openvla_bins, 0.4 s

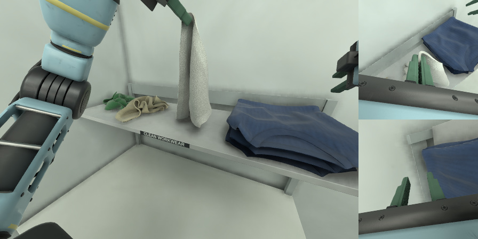R 457 -107 369, 38 20 90, -25 96 -11, 35. L 17 -260 332, 68 25 69, 35 72 -60, 3. Base. Head 26 23. Camera 1445, 0 -92 -39

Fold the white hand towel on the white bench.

128 128 128 128 128 128 81 128 128 128 129 128 128 0 128 128 128 128 128
